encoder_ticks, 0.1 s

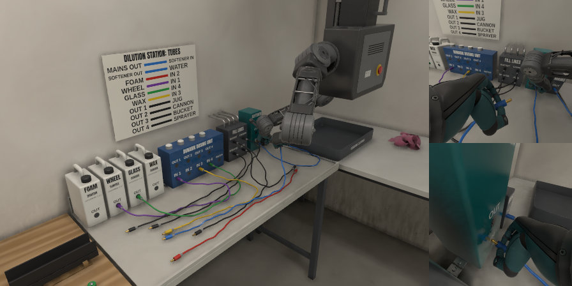R joints 37 1 -81 63 6 -92 162, 491 -2 34, 37 15 -92, 12 -99 -11, 0, tips 19 37 105, 18 59 107, 6 45 63, -10 44 56. L joints -40 54 -41 139 -49 -54 130, 233 145 163, 31 -52 -80, -86 -51 -1, 2, tips 19 -34 106, 18 -57 107, 6 -45 62, -10 -44 55. Torso joints 545. Base. Camera -599 1339 789, 68 -62 -39, -68 -73 -3
2471,2054,1129,2761,2120,997,3891,0,19,37,105,18,59,107,6,45,63,-10,44,56,1592,2663,1582,3628,1490,1433,3525,2,19,-34,106,18,-57,107,6,-45,62,-10,-44,55,545,0,0,2048

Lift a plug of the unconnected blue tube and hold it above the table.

2483,2045,1137,2742,2123,1005,3879,0,22,57,94,23,40,95,6,45,63,-11,43,55,1597,2662,1583,3628,1494,1434,3522,0,20,-43,102,20,-49,103,6,-45,63,-10,-44,55,545,0,0,2048
